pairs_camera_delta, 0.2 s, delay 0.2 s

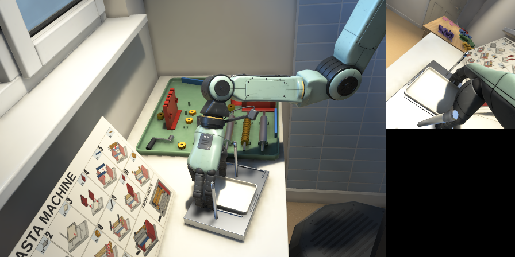R 57 156 924, 12 80 58, -41 58 -71, 98, tips 20 -3 148, 31 114 150, 8 114 150, -14 52 67. Base. Camera 720, -11 -80 -59

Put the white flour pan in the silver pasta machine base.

position x=-2 y=-10 z=-5 rotation rx=+0.4 ry=+0.2 rz=+0.1 grip=+13 thumb thumb_x=+0 thumb_y=-5 thumb_z=+0 index index_x=+0 index_y=+6 index_z=+0 middle middle_x=+0 middle_y=+8 middle_z=+0 ring ring_x=+0 ring_y=-1 ring_z=+6 | base forward=+0 left=+0 turn_left=+0.0
